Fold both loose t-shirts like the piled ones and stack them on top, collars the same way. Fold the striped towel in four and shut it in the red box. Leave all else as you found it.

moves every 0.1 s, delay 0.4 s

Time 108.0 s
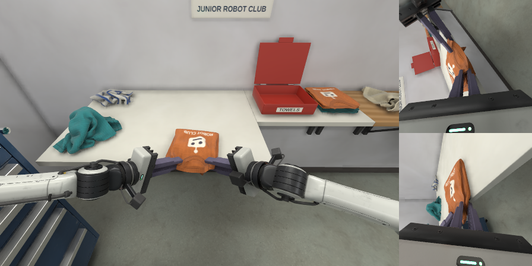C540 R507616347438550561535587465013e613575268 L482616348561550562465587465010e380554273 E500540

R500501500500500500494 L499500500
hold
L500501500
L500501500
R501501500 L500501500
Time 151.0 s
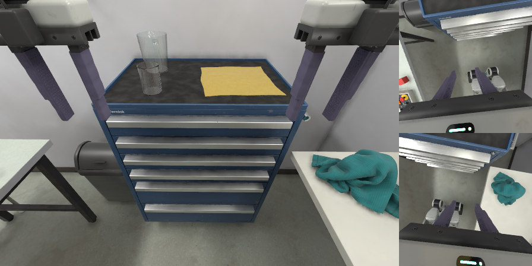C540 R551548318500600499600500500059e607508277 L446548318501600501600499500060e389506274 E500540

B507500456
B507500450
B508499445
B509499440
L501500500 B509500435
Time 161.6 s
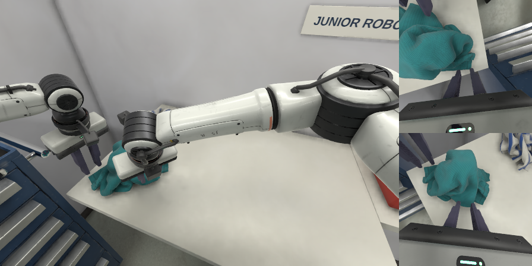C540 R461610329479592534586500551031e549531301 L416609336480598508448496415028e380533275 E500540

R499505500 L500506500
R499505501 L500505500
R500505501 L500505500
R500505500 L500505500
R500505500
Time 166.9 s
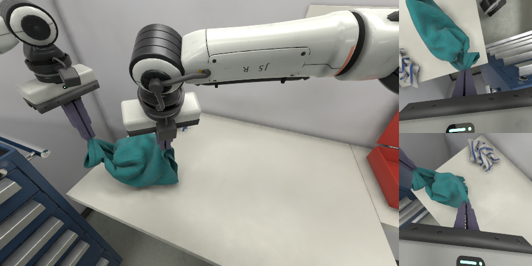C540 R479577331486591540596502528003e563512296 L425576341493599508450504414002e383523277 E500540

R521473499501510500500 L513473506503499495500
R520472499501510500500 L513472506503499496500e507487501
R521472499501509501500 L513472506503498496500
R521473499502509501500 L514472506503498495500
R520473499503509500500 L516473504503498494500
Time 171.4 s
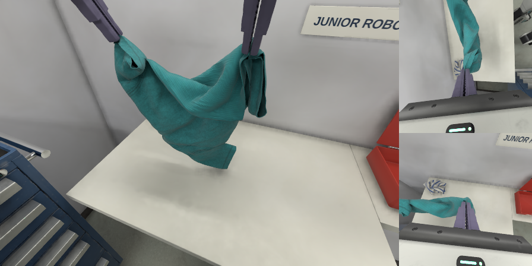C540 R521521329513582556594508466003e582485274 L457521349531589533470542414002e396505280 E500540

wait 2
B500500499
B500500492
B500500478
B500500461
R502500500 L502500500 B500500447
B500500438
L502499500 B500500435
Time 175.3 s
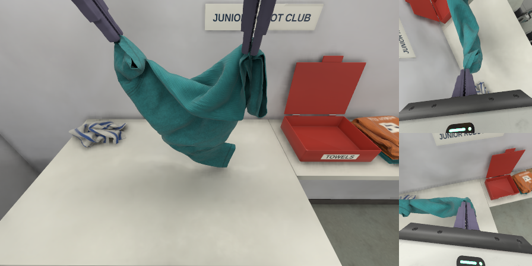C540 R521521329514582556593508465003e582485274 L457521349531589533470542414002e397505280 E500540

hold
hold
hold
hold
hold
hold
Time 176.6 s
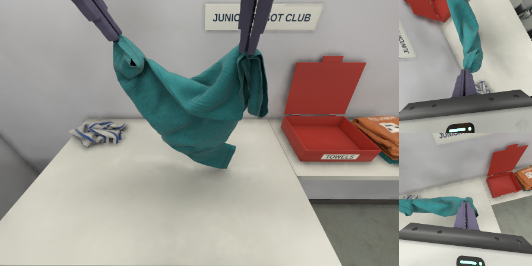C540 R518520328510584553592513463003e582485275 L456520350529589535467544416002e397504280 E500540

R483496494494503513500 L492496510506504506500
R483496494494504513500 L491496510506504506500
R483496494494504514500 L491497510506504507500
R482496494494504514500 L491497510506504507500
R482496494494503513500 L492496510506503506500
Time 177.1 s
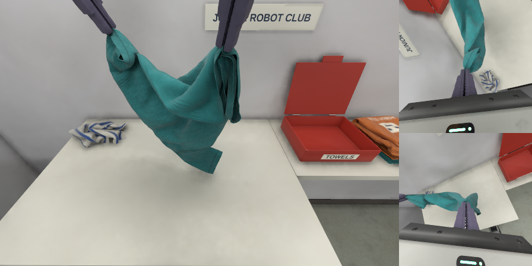C540 R507518324489590542583532454003e581488277 L451518356521587545455549425002e397503280 E500540

R482496494494503513500 L492496510507503506500
R483497493494504514500 L492496510507504506500
R483497493494504514500 L492496510506504506500
R482496494494503513500e506505502 L492496510506504506500
R482496494494503513500 L491496510506504506500
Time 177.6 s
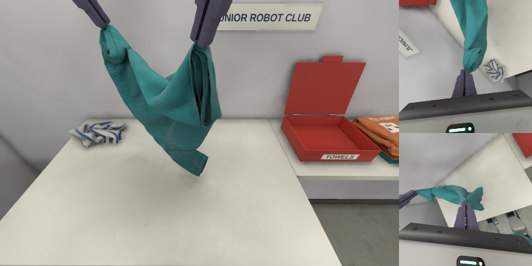C540 R498516321470589534571544445003e582490279 L447516361515584552446551434002e397503279 E500540

R483496493494504513500 L491496510506503506500
R483497494493504513500 L492497510506503506500
R482499493491504511500 L495498510505505507500
R481500491490505508500 L498499510504506508500
R480501491489506507500 L500500510504506508500
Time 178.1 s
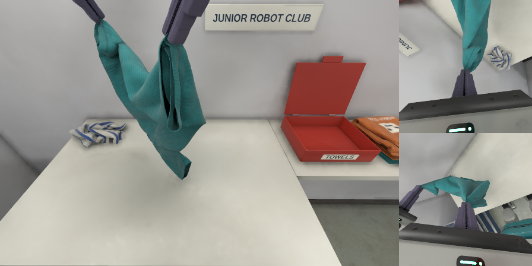C540 R489514318450583527554553435003e585494281 L442514367510579561435551444002e396504278 E500540

R480501491488506507500 L501500510504506508500e502498500
R480501491488506507500 L500500510504507508500
R481502491488506507500 L500499510504507508500
R480502491489506507500 L500500510504506508500
R480501491489506507500 L501500510504506509500
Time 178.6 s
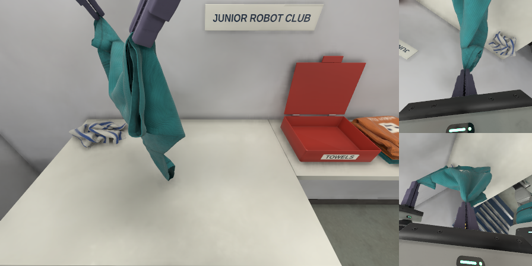C540 R478514313439577518537548420003e585496283 L440514373505574567423546456002e396504279 E500540

R481501490488506507500 L501500509504506509500
R481501490488506507500 L500500509504506508500
R480501491489506507500 L500500510504506508500
R480501491489506507500e495500501 L500500510504507508500
R481501491488506507500 L500500510504507508500
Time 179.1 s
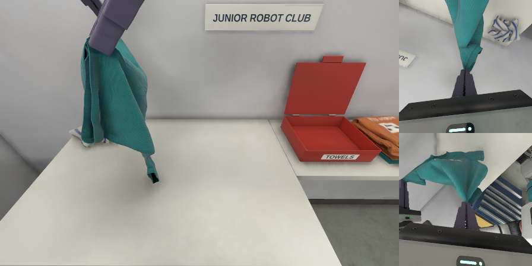C540 R467515308430571509521532408003e581498286 L440514378502570572411535469002e397504280 E500540

R481501491488506507500 L499499510504506508500
R480502491489506507500 L499499510504506508500
R482501491490506506500 L500500509503506508500
R489500494493503504500 L500500505502503505500
hold
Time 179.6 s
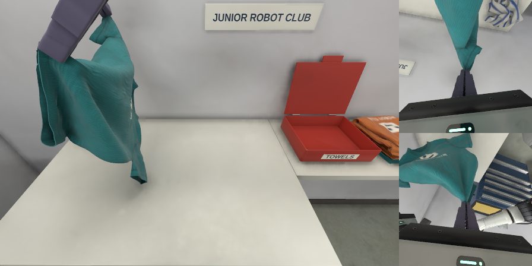C540 R456515303422563502507512401003e578499287 L440513384501564576404522483002e398505281 E500540

hold
hold
hold
hold
hold
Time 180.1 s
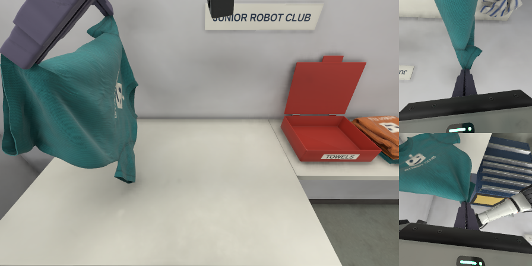C540 R450516300418557500500500400003e576500289 L440513387500561579401514490002e398506281 E500540

L500500500
hold
R500500500500501500500
hold
hold
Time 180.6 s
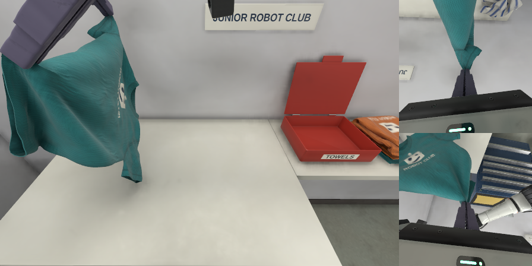C540 R450516300418557500500500400003e576500289 L440513387500561579402514489002e398506282 E500540

hold
hold
hold
hold
hold
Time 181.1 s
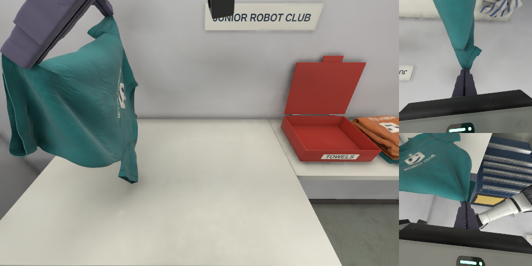C540 R450516300418557500499500400003e576500288 L440513387500561579402514489002e398506282 E500540

hold
hold
hold
hold
R490508503 L483507502
R481515505 L466515505e481510492
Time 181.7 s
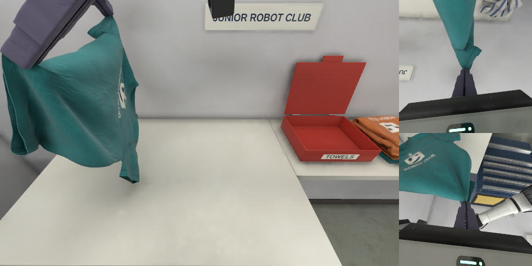C540 R450516300418557500499500400003e576500288 L440513387500561579402514489002e398506282 E500540

R476518506 L458518507e478512489
R479517505 L465517505500501500500
R494517502500500499500 L491518502
R508518500499501497500 L517519501499501501500
R515519499499502497500 L529519501499502501500
R516520499499501497500 L530519500499502500500
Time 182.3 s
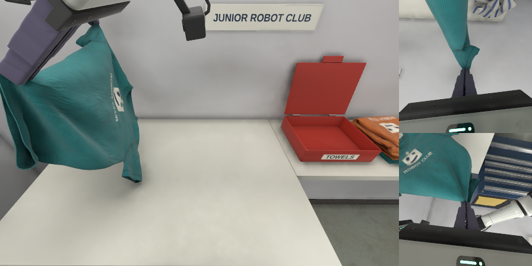C540 R442522302418557500500500400003e571501290 L427519389500562579402514490002e392510279 E500540

R514520498498501497500 L527519500499502499500
R514520499498501497500 L528520500498502499500
R514519498499501497500 L529520500499502500500
R515519498498501497500 L529520500499502500500e510501508
R517521498497502496500 L532521498498503500500
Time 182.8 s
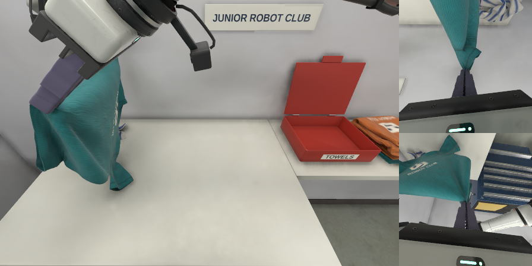C540 R447534302421561501497498400003e574504291 L438531389503563578401514493002e392514281 E500540

R520524498496504494500 L536523496498503500500
R521525497496505494500 L537525496498503499500
R520524497496505494500 L537524497498503499500
R520524497495504494500e511498495 L537524496498503499500
R521524497495504494500 L537524496498503500500
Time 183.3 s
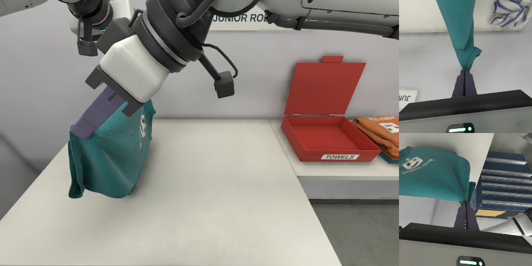C540 R455544301425566500494494400003e580506291 L453542389506565576401514496002e397515285 E500540

R521523497496505494500 L538524496498503500500
R520524497496505494500 L538524497499503499500e522504511
R520524497495505494500 L537524496499503499500
R521525497495504494500 L537524496498504499500
R521524497496504494500 L537524496498504500500
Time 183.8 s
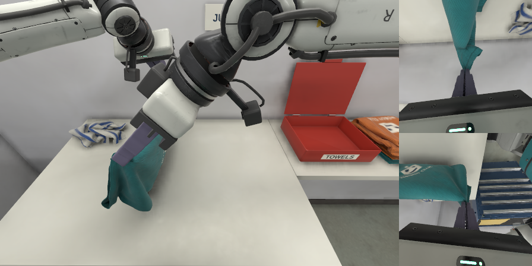C540 R468559300433575501483487402003e587505288 L476557386511568572401514501002e408520293 E500540

R521524497496505494500 L537524496498503500500
R520523498496506494500 L537523495499504499500
R518522498496506494500 L536523495499505499500
R517521497497506494500 L535522495499505499500
R518521498497506494500 L536522494499505498500
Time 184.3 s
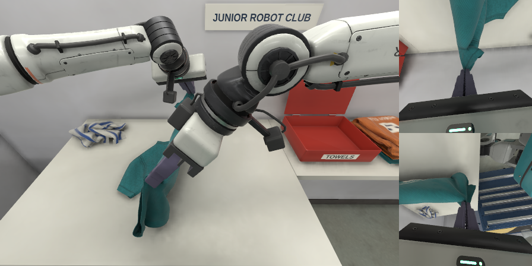C540 R479572298442581500472481406003e592507286 L497570384516571569401515507002e422524299 E500540

R518521498497506494500e501496497 L536522494499505498500
R518521498497506493500 L536522495499506499500e524508502
R518521497497505493500 L536522494498506499500e525510501
R518521497496505494500 L536521494498505499500
R518521498496506494500 L536522494499505499500
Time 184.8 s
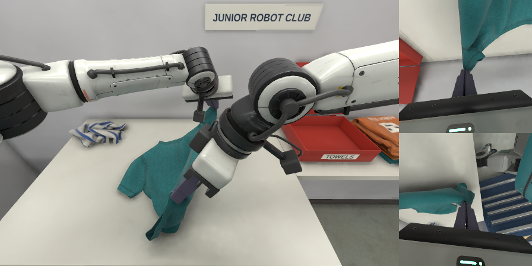C540 R489585297451587501459479411003e594506285 L517583381524572566403518515002e434531302 E500540

R518521498497507494500 L535521495499505498500
R517518497498507494500 L531520495499505498500
R515515498498507495500 L528518494500505499500
R515515498498507495500 L526516494500504499500
R515515498497507494500 L526516495500504499500
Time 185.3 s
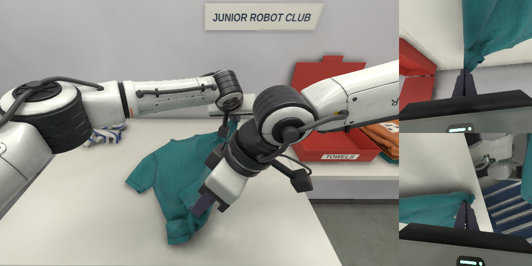C540 R499596295462593500447478418003e594506285 L537595378531573560405520524002e450538301 E500540

R515515498497507494500 L526517494499504499500
R514514499498506495500 L524515495499504500500
R508508499499504497500 L515509497500502500500
R502502499
hold
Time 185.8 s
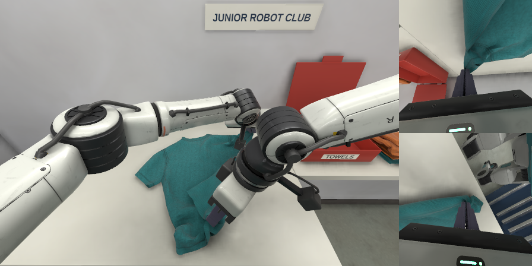C540 R508605294472596500434481427003e593506285 L552605374537574556408522532002e462546298 E500540

R500500500
hold
hold
hold
hold
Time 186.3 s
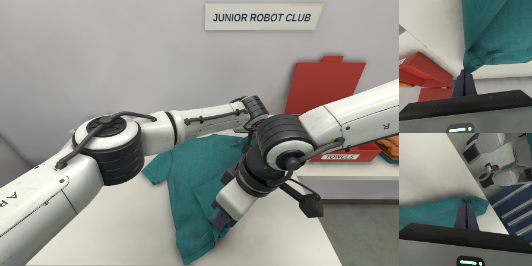C540 R510607294474597500431482430003e593506285 L555607374538574556408522533002e466548297 E500540

hold
hold
R502505499 L501502501
R503509498 L502504501501500500500
R503506499e500500500
R501502499e499498500 L501501500
Re500499500
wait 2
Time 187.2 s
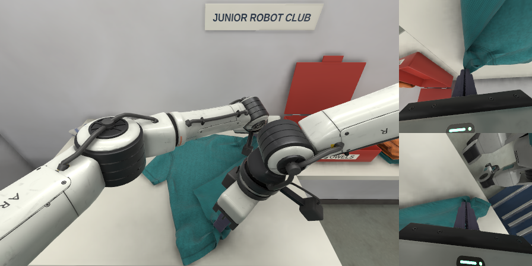C540 R511609294474597500431482430003e593506285 L556608374538573556408522533002e467548296 E500540

hold
R500501500 L501502500500502495500
R501503500 L502504501499503491500
R501505500 L501505501498503490500
R502505500 L502505500499504490500
R502504499 L502506500499504490500
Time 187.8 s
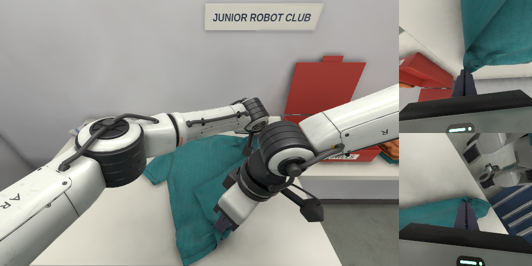C540 R511610293474597500431482430003e593506285 L556608374538573556408522533002e467548296 E500540

R501503499 L502505501499503490500e488508502
L501502501499502494500e493504501
R500501500 L501500500500501498500
hold
hold
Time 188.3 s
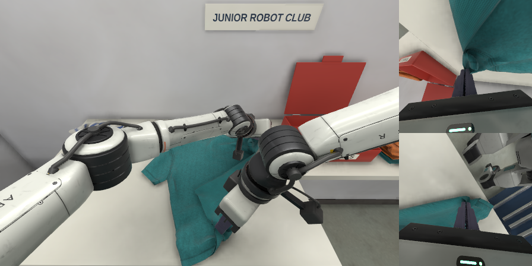C540 R512612293474597500431482429003e593507286 L557611374554566552416539538002e458554298 E500540

hold
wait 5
R501500499500500501522 L501500501500500499522
R502500499 L502500501
R503501499 L503501500
R504501499 L504500500500501499500
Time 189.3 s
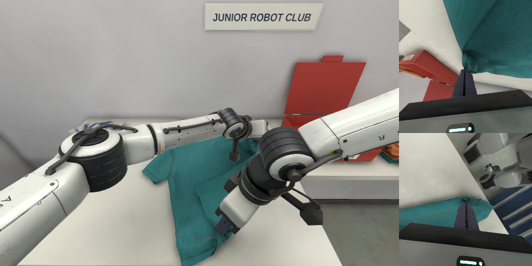C540 R512612293474597500431482430003e593507286 L557611374559564550419543540002e457555298 E500540

R510501497500500498500 L508501501500501496500
R517502495500500497500e511502495 L512501502500501494500
R521502494500500497500e518509493 L515502501501502494500
R522501495500499497500e522514492 L513500501501502494500
R520492498501495498500e526513487 L504492499498499495500
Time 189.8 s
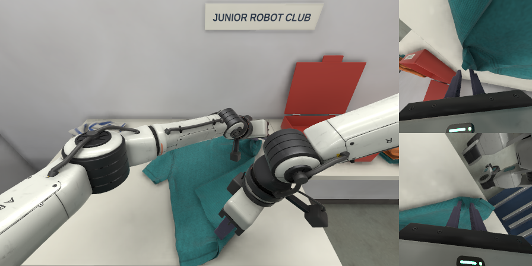C540 R514612293474597500432482429025e595508285 L559611375560562550420545540024e458556298 E500540

R519482501502491501500 L493483497496496497500
R519478501502489502500 L489480494495495499500
R519478502502489502500 L489480493495495499500
R519478502502489502500 L489480494495495498500
R517479502502490502500 L490481495495495498500
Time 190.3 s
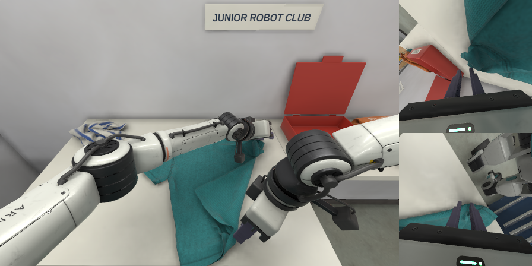C540 R525611290478598500435485426025e605512280 L564610375567556549426554539024e461559296 E500540

R510487501502494501500 L495488496
L499496499
hold
hold
R508497502501493499509 L485497495495494500505
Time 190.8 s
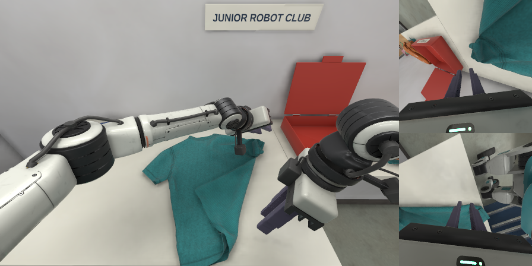C540 R535599292473596500451486414025e620515266 L558599372564559550424559527024e451553300 E500540

R516494504502486498500 L470494490490488501500
R519492505503484498500 L464492489489486501500
R519492505504484498500 L465493488489486501500e474485502
R519493505503484498500 L464493489488486501500
R519493505503484498500 L464493489488486501500
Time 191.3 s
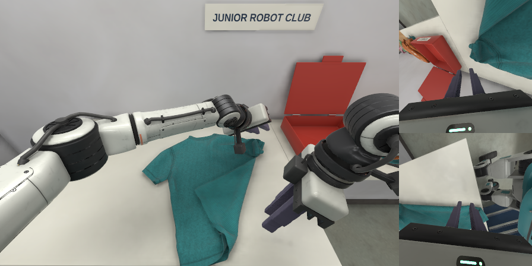C540 R537598292474597499458488410025e621515264 L553598370560562551422560519024e448551301 E500540

R518493505503484498500e507501489 L464493489488486501500
R518492506503484498500 L465492488488486501500
R519492505503484498500 L465493488488486501500
R519493505503484498500 L465493489488486501500
R519493505503484498500 L464493489488486501500
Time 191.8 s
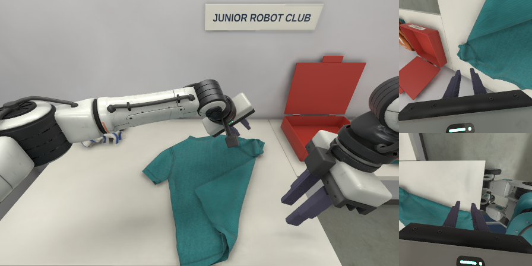C540 R548593295478597498487495401034e626519257 L534593364546573550421560486029e434545302 E500540

R519493505503484498500 L464493488488485501500
R519493505503484498500 L465493488489486501500
R518493505504484498500 L465493489489486501500
R518492505504485498500 L465493489488486501500
R519492505503485498500 L465493489488486501500e485491495
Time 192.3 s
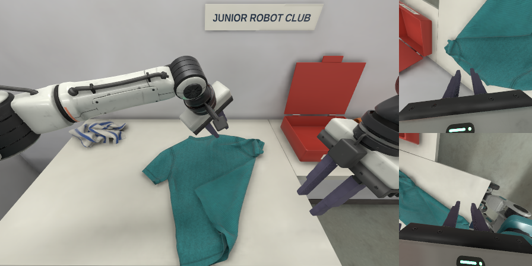C540 R558589298481598498518501402034e629521252 L514589358532584544429552452029e424540301 E500540

R519493505503484498500 L466492489488486501500e484490494
R517494507503484498500 L468494488489486501500e487493495
R509498518503484497500 L483500486491485501500e496495498
R501503530504483496500e489487521 L498506484493485501500
R497506536505483496500e487487525 L505509484494485501500
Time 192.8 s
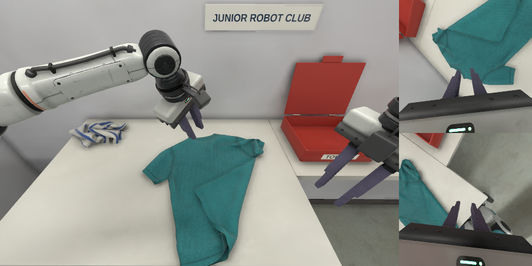C540 R569585300485599499547506412034e631524248 L495585351521593532445538425029e415536298 E500540

R497506536505484496500e486489525 L506509484495484501500
R497506535504484496500e485491525 L506509483495484501500
R497506535504483496500e485493523 L506509483495484500500
R497506535505483497500 L506509483494484500500
R497506535505484497500 L506508483494484501500
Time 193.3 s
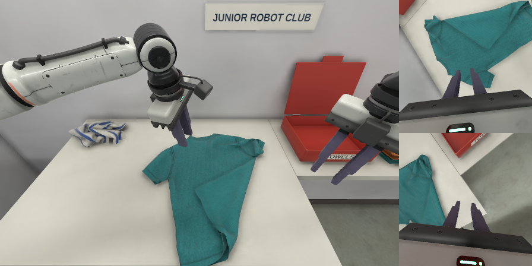C540 R571585314491600502573508432034e628520254 L490587343512597523470525408029e413533298 E500540

R498505535505484496500 L506508483494484501500
R497505535505483496500 L505509483495484500500
R497505535505483496500 L505509483495485500500
R497506535505484496500 L506508484494485500500
R498506535505484496500e484502517 L506508484494484501500
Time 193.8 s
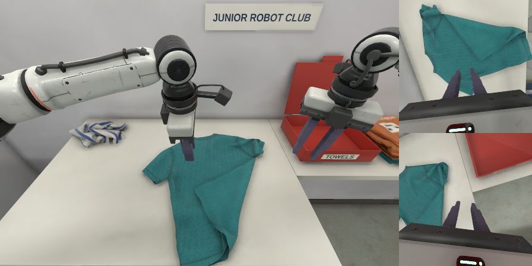C540 R570589335497600508592506462034e617517270 L493592333504599514503514401029e419535300 E500540

R497506535505483497500e484501515 L506508483495484501500
R497505535505483497500 L506508483495484500500
R497505533505485496500 L505508484495485500500
R498503520504491498500 L503505490497491500500
R500500506502497499500
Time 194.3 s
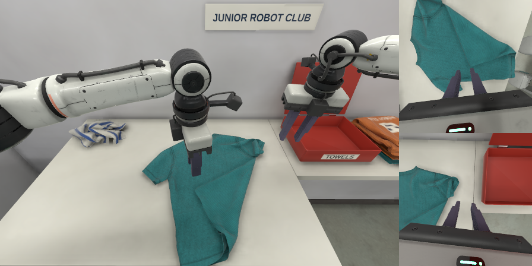C540 R568592355500599516600501494034e608518280 L496596323500600505532505405029e424537301 E500540

R501499500 L500500500499500500500
R500500500
L500500500
R499502500 L500501500
R493508504500502501500 L502507499
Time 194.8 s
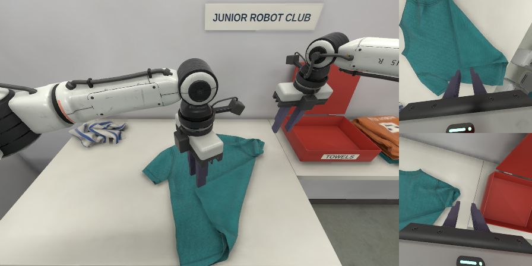C540 R568593364501598521600498508034e604520285 L498599319500600501546501411029e425539301 E500540

R487515509500503501500 L503515499500501500500
R485519512500504501500 L504518499
R485519512500504501500 L504518499
R485518511500504501500 L504518498500501500500
R486517510500503501500 L504517499
